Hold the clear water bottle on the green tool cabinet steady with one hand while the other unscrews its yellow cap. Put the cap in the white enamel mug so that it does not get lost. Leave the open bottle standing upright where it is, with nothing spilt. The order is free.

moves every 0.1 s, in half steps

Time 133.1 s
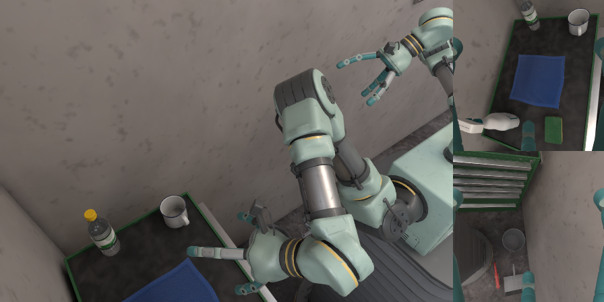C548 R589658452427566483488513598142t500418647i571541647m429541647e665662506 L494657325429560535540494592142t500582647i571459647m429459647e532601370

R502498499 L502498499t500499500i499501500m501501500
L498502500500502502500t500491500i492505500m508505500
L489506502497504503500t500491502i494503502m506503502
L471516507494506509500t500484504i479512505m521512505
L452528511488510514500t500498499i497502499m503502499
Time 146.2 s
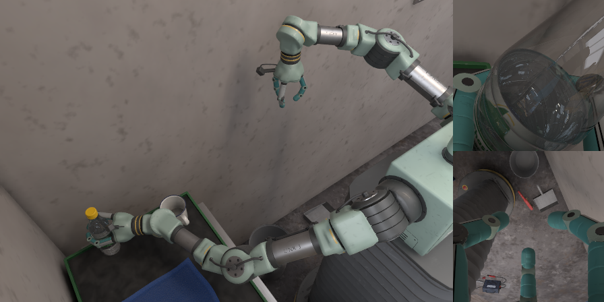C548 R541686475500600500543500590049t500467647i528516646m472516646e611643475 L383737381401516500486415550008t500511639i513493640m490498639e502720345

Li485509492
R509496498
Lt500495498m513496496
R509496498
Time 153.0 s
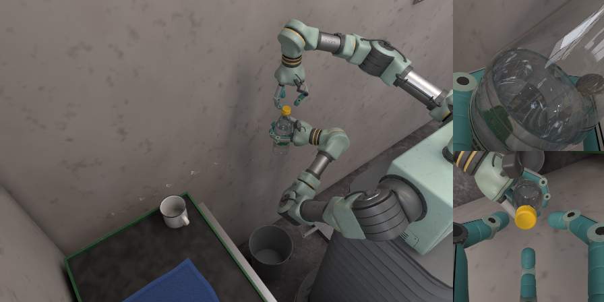C548 R542689475500600499403500526049t500467647i528516646m472516646e609653478 L534730483413515546511414550011t500512640i516492639m490496639e547745403

R508552502499500504500 Lt502494497
R508546500 Lt502494498
R508536500499500504500 Lt502495498
R506520499 Lt502495498
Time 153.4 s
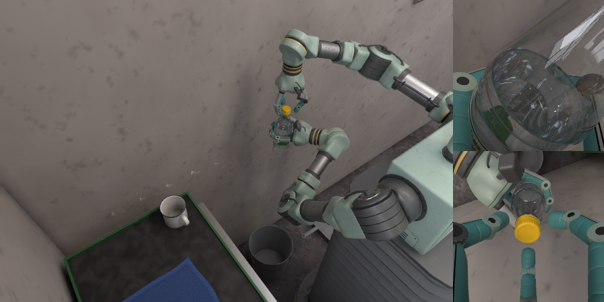C548 R543698475498600499403498526049t500467647i528516646m472516646e611660482 L534730483412515546511414550011t500512640i516492639m490496639e547745403

Lt502494497
Lt502494497
R503498497t500502499i499500500m501500500 Lt502494497
Rt500506499i496498500m504498500 Lt502495498
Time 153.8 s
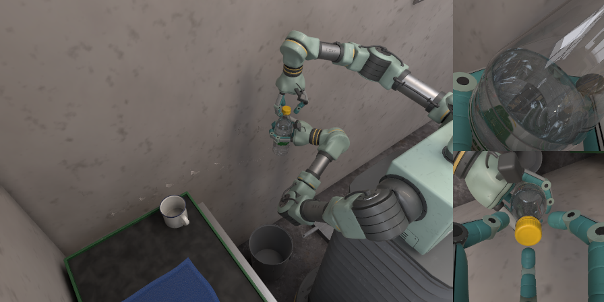C548 R543699475497600499403498526048t500468646i528516646m472516646e611661483 L534730483412515546511414550011t500512640i516492639m490496639e547745403

Rt500505500 Lt502495498
Rt500504500i496498500m504498500 Lt502495498
Rt500504500i496498500m504498500 Lt502494498
Rt500505500i496498500m504498500 Lt502494498
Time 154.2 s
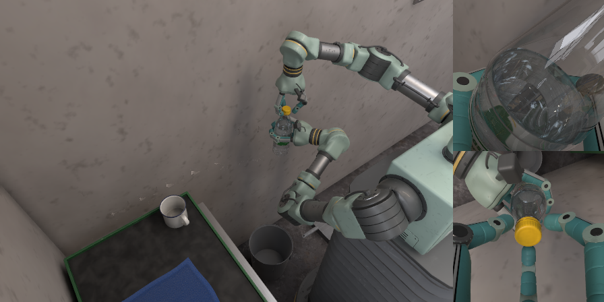C548 R543699475497600499403498526039t500473646i524514646m476514646e611661483 L534730483412515546511414550011t500512640i516492639m490496639e547745403

Ri496498500m504498500 Lt502494497
Rt500504500i496498500m504498500 Lt502494497
Rt500504500i496498500m504498500 Lt502494497
Rt500505500i496498500m499500500 Lt502495498
